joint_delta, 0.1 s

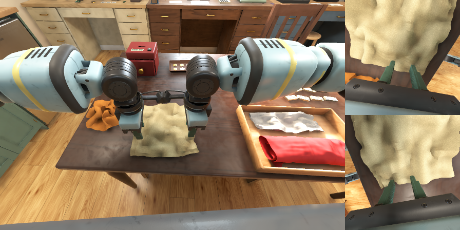R joints 132 27 -101 111 94 -80 -8, 460 -78 45, 0 1 -100, 100 1 0, 40. L joints 129 30 -98 112 92 -83 -8, 460 96 45, 0 0 -100, -100 0 0, 39. Torso joints 291. Base. Head -3 52. Camera 224 -4 424, 61 -3 -79, -5 -100 0

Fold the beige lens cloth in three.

R499499500497499500498500 L499499500496498501498500 B500500500
